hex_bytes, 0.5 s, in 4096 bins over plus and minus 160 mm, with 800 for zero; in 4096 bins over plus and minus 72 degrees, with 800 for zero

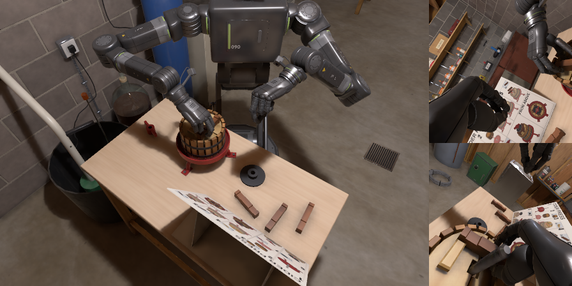R -62 755 672, 12 99 -6, 79 -13 -60, 27, tips 14 26 124, 24 67 125, 6 68 125, -10 43 56, -22 42 51. L 113 626 597, -22 87 -45, 87 38 30, 0, tips 15 -43 123, 24 -50 125, 6 -51 125, -10 -41 60, -21 -40 54. Base. Camera 949, -2 78 63, 100 3 0

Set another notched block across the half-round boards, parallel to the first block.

808840616800800800B8B8008008008008008008008008008047FB8108007F281C800800800800800800FFE800800800800800800800800800800800800800800800800800800
